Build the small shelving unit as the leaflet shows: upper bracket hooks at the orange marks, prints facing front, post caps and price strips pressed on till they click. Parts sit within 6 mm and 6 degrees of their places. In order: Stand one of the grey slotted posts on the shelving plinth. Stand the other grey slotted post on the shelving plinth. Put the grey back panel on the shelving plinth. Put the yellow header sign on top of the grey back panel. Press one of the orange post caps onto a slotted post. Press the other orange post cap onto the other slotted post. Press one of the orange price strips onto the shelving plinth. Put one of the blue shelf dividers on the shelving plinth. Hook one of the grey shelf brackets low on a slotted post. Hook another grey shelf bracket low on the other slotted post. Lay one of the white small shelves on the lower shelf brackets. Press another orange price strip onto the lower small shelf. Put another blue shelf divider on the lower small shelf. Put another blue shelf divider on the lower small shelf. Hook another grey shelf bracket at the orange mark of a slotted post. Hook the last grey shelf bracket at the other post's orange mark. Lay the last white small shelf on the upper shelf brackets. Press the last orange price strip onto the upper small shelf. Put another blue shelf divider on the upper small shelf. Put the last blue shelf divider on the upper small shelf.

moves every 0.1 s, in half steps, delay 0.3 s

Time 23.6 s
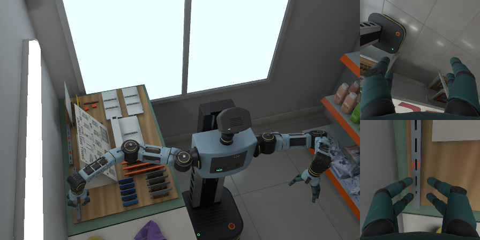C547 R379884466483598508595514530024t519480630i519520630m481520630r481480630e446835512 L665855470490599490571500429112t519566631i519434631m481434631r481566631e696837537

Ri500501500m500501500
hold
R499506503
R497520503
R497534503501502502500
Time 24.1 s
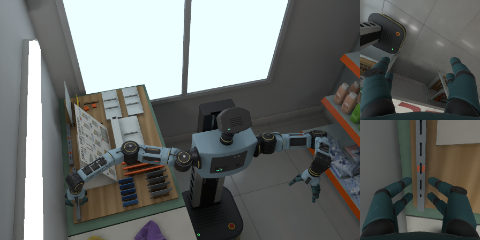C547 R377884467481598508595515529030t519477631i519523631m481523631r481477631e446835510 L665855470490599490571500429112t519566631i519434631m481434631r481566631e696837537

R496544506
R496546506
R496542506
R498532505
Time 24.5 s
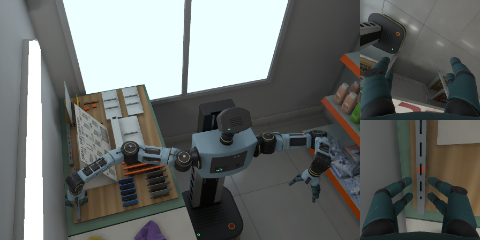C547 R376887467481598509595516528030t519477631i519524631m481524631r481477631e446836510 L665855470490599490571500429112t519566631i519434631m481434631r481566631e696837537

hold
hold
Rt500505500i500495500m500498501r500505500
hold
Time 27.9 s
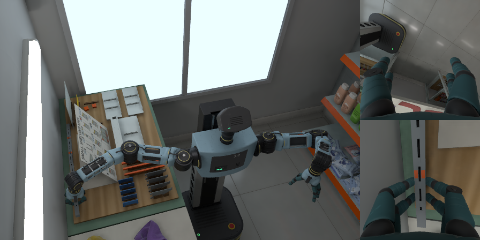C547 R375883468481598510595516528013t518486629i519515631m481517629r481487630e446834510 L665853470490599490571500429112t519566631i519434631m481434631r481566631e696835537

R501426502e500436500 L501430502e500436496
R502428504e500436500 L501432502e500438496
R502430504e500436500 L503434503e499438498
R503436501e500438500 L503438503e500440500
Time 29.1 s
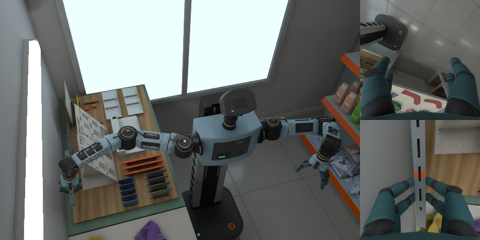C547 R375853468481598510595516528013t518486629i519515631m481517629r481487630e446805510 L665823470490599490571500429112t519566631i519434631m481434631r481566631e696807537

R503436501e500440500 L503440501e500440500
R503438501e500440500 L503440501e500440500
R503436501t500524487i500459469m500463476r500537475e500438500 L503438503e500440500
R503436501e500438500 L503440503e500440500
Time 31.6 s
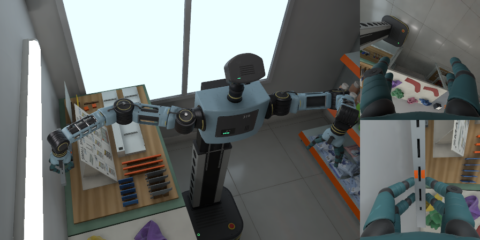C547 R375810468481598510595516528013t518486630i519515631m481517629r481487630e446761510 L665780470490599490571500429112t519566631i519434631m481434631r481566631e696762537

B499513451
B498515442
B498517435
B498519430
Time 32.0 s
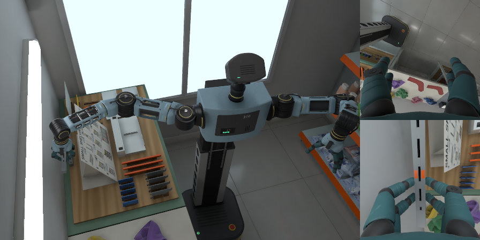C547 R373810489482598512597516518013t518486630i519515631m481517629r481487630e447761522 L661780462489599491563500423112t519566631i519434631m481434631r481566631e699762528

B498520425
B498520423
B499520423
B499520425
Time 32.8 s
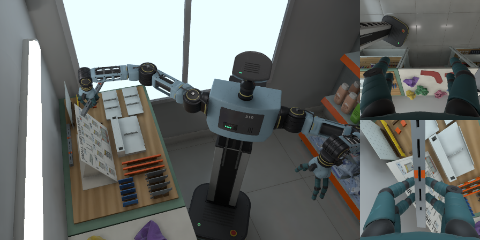C547 R388810579488598518596516475013t518486629i519515631m481517629r481487630e468761576 L637780432487599497524500403112t519566631i519434631m481434631r481566631e699762476

B498511457
B499509467
B499506478
B500503489
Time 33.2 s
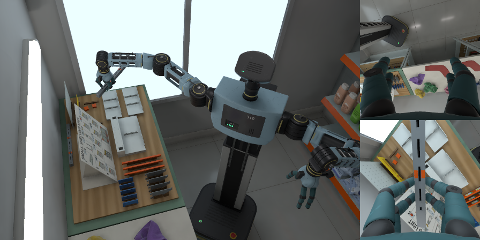C547 R405810613492598520590516458013t518486630i519515631m481516629r481487630e484761596 L624780423486599499506500400112t519566631i519434631m481434631r481566631e692762454

B500501494
B499501488
B499502476
B499503464
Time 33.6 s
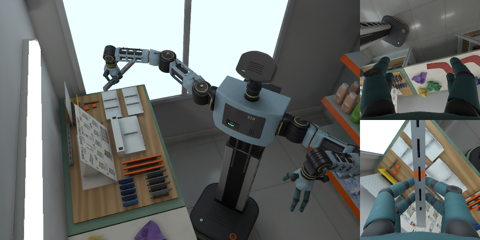C547 R412810623493598520587516453013t518486630i519515631m481516629r481487630e491761603 L619780421486599500501500400112t519566631i519434631m481434631r481566631e689762446

B498504454
B498505446
B498506438
B497506432
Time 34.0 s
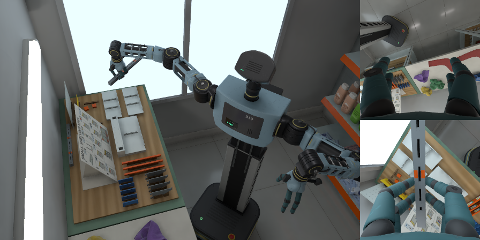C547 R421810638495598521583516446013t518486630i519515631m481516629r481487630e497761610 L610780419487599501492500400112t519566631i519434631m481434631r481566631e683762440

B497507427
B497507424
B498507423
B498507424
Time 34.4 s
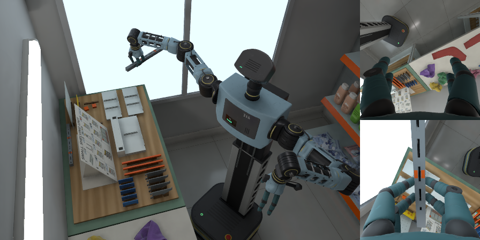C547 R447810670499598522571516431013t518486630i519515631m481516629r481487630e515761626 L590780418487599504473500404112t519566631i519434631m481434631r481566631e667762425

B497507426
B497506431
B498506437
B498505445
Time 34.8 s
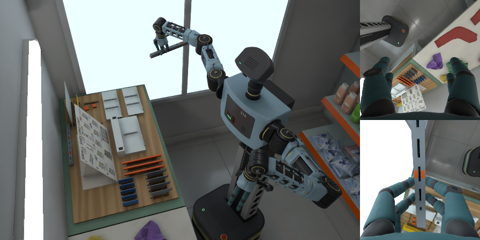C547 R485810700504598521552516416013t518486630i519515631m481516629r481487630e541761642 L565780422488599507451500413112t519566631i519434631m481434631r481566631e642762411

B498504454
B499503464
B499503474
B499502486
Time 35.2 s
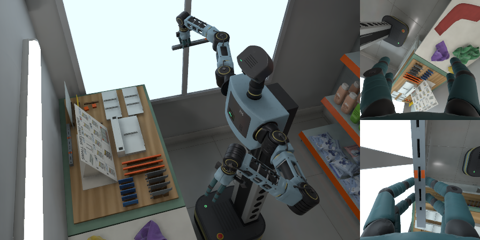C547 R520810717508598520536516408013t518486630i519515631m481516629r481487630e566761650 L547780429490599509436500423112t519566631i519434631m481434631r481566631e619762404

hold
hold
hold
hold
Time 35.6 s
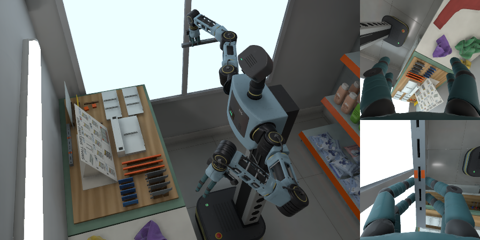C547 R533810722509598519530516406013t518486630i519515631m481516629r481487630e577761652 L541780432490599509431500428112t519566631i519434631m481434631r481566631e609762402

hold
hold
hold
R503500497 L503504497
R503508497e500510500 L503510497e500510500
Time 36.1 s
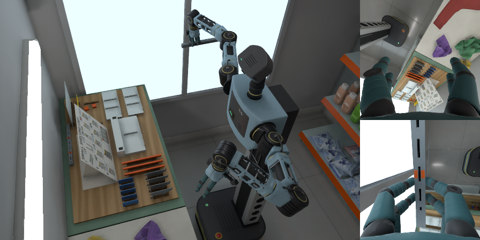C547 R533810721509598520530516406013t518486630i519515631m481516629r481487630e577761652 L541780432490599509431500428112t519566631i519434631m481434631r481566631e609762402

R501518497t500523489i500458467m500463474r499536477e500520500 L503520497e500522500
R502528499e500532500 L504532498e498534501
R502536499e500538500 L502542499e501540502
R503546497e500544500 L501552497e504544500
R503554497e500550500 L503558497e504550500
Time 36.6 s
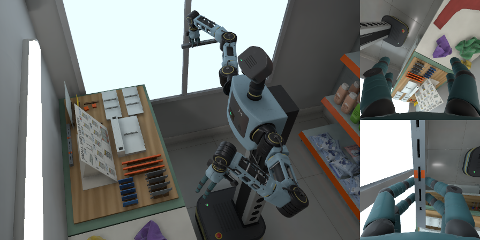C547 R533812721509598520530516406013t518486630i519515631m481516629r481487630e577762652 L541782432490599509431500428112t519566631i519434631m481434631r481566631e609764402

R503558497e500554500 L503560497e504554500
R503554497e500556500 L503556497e500556500
R503554497e500556500 L501556497e500556500
R502554499e500558500 L501558497e500558500
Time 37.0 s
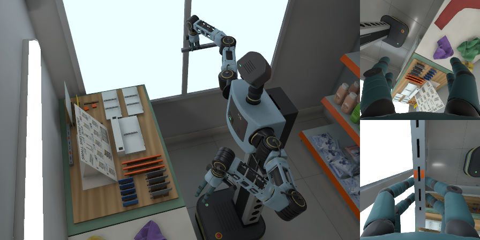C547 R533821721509598520530516406013t518485630i519515630m481516629r481487630e577769652 L541791432490599509431500428112t519566631i519434631m481434631r481566631e610771402

R502552499e500554500 L502556499e500554500
R501544497e500548500 L504550498e500548500
R501540497e500542500 L503542497e501544502
R503536497e500542500 L503540497e500542500
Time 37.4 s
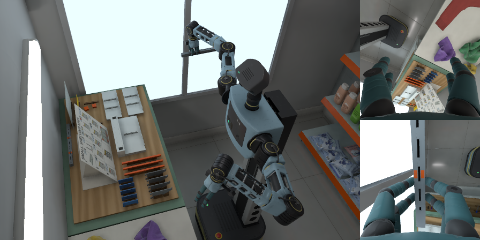C547 R533830721509598520530516406013t518485630i519515630m481516629r481487630e577779652 L541801432490599509431500428112t519566631i519434631m481434631r481566631e610780402

R503540497e500542500 L503542497e500544500
R503540497e500544500 L501544497e500544500
R501542497e500546500 L501546497e500546500
R502540499e498544501 L501544497e499546503
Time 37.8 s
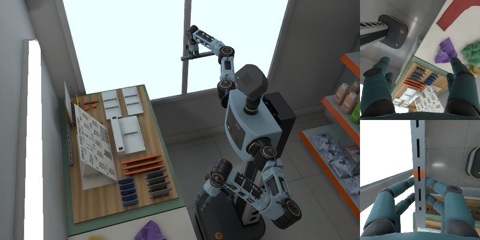C547 R533838721509598520530516406013t518485630i519515630m481516629r481487630e577786652 L541808432490599509431500428112t519566631i519434631m481434631r481566631e610788402

R502542499e498546501 L504546498e500548500
R502542499e500544500 L504546498e501546502
R501540497e500542500 L504544498e501544502
R501542497e500544500 L503546497e500544500
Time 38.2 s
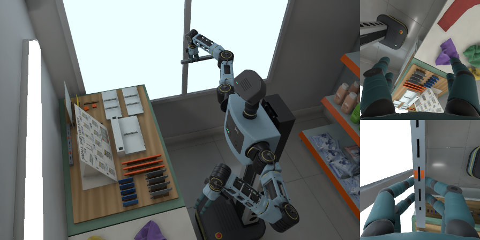C547 R533845721509598520530516406013t518485630i519515630m481516629r481487630e577794652 L541815432490599509431500428112t519566631i519434631m481434631r481566631e610795402

R503538497e500542500 L501540497e500542500
R503540497e500542500 L501542497e500542500
R503542497e500544500 L501544497e500544500
R502544499e500546500 L503548497e501548502
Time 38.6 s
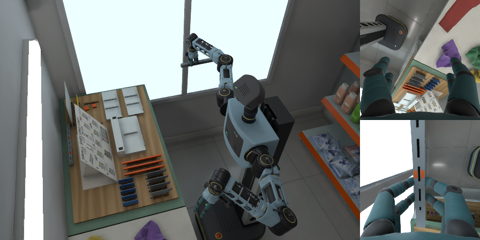C547 R533852721509598520530516406013t518485630i519515630m481516629r481487630e577801652 L541823432490599509431500428112t519566631i519434631m481434631r481566631e610802402

R502540499e498546501 L504546498e500548500
R502538499e497542499 L504542498e498544501
R501544497e500546500 L502548499e500546500
R501542497e500546500 L501546497e499546503
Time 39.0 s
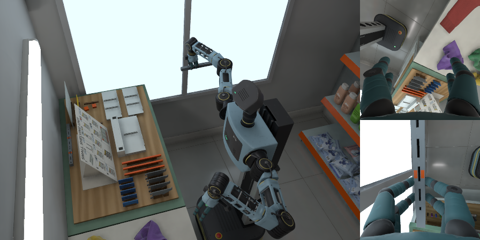C547 R533860721509598520530516406013t518485630i519515630m481516629r481487630e577808652 L541830432490599509431500428112t519566631i519434631m481434631r481566631e610809402

R501546497e500550500 L501550497e500548500
R503544497e500546500 L503546497e500548500
R503546497e500548500 L503548497e500548500
R504546498e500548500 L503548497e500550500
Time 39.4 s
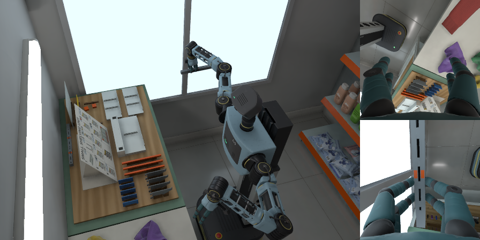C547 R533867721509598520530516406013t518485630i519515630m481516629r481487630e577816652 L541837432490599509431500428112t519566631i519434631m481434631r481566631e610817402

R502546499e500550500 L502550499e500550500
R502542499e498546501 L502546499e500546500
R501538497e500542500 L502542499e500542500
R501536497e500540500 L501540497e501542502
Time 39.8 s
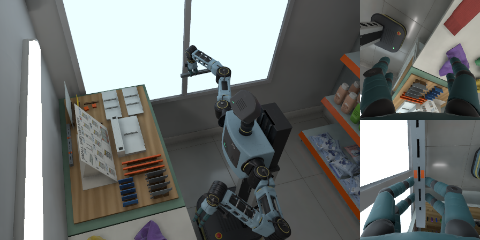C547 R533875721509598520530516406013t518485630i519515630m481516629r481487630e577824652 L541845432490599509431500428112t519566631i519434631m481434631r481566631e610825402

R501534497e499542498 L503538497e498544501
R502526499e497540499 L503532497e496540500
R502518499 L502520499e494528500
L502510499
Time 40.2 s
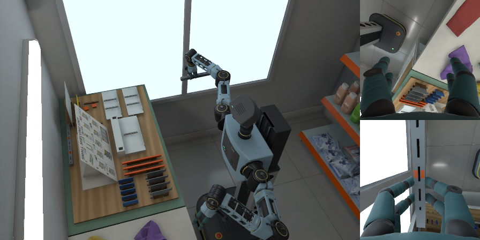C547 R533882721509598520530516406013t518485630i519515630m481516629r481487630e577831652 L541852432490599509431500428112t519566631i519434631m481434631r481566631e610832402

hold
hold
hold
R492494480506494498500
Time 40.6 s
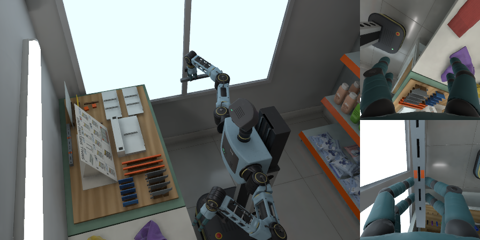C547 R533885721509598520530516406013t518485630i519515630m481516629r481487630e576836652 L541855432490599509431500428112t519566631i519434631m481434631r481566631e609837402

R479490459514486496500
R461486434523476497500
R451482414527470497500
R444482402529464497500
R440480397531462496500
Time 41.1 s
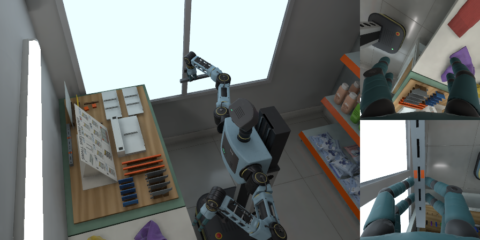C547 R531885719509597523533518407013t518485630i519515630m481516629r481487630e579836651 L541855432490599509431500428112t519566631i519434631m481434631r481566631e609837402

R439482395532462493500
R439480395533462495500
R439482395533462495500
R439482395533462495500
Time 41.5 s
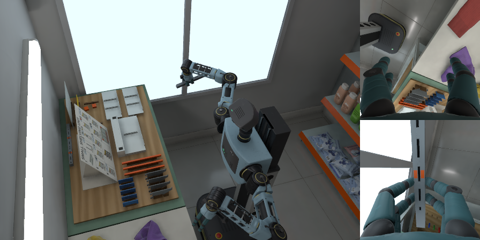C547 R522882705505592540549532419013t518485630i519515630m481516628r481487630e588833649 L541855432490599509431500428112t519566631i519434631m481434631r481566631e609837402

R437482396533462495500
R437482396533460495500e470496506
R438482398533460495500
R440482397533462495500
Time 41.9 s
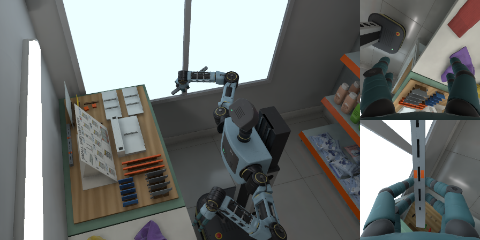C547 R512879689498582557566544439013t518485630i519515630m481516628r481486630e589830649 L541856432490599509431500428112t519566631i519434631m481434631r481566631e609837402

R441482399533462495500
R441482399533462495500
R441482399533462495500
R441482399533462497500
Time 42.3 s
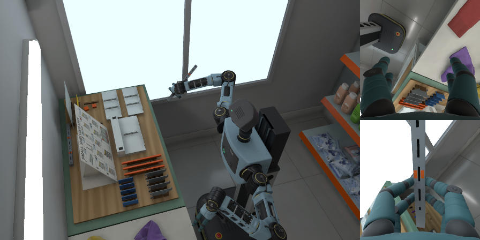C547 R500876670484569571579552467013t518485630i519515630m481516628r481486630e581829650 L541856432490599509431500428112t519566631i519434631m481434631r481566631e609838402

R441482399532460498500t501524488i499459468m499464475r499537476
R441482401532460500500
R442482403530460500500
R442482403531460502500
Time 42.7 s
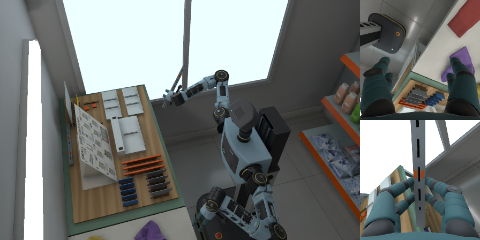C547 R491873656472557577584553491013t518485630i519515630m481516628r481486631e572830651 L541856432490599509431500428112t519566631i519434631m481434631r481566631e609838402

R443484405530460505500
R443484405529458507500
R445484406527456508500
R446482408527456508500
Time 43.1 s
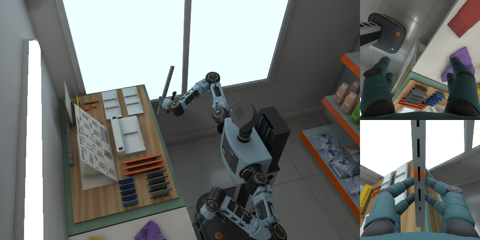C547 R481870640454543578583552520013t519485630i519515630m481516628r481486631e559834651 L541856432490599509431500428112t519566631i519434631m481434631r481566631e609838402

R447482409526456511500
R446484412524456512500
R447484414525456513500
R447484414525456513500
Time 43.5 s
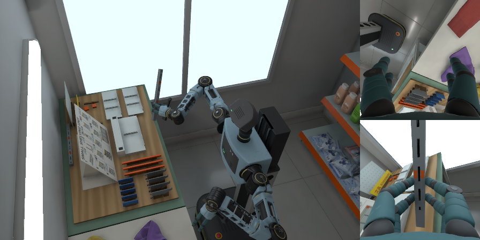C547 R471867624435530570573550547013t519485630i519515630m481516628r481486631e549841649 L541856432490599509431500428112t519566631i519434631m481434631r481566631e609838402

R447484414524454512500
R446482412524454512500
R446482412524454512500
R445482415525454513500e477512486
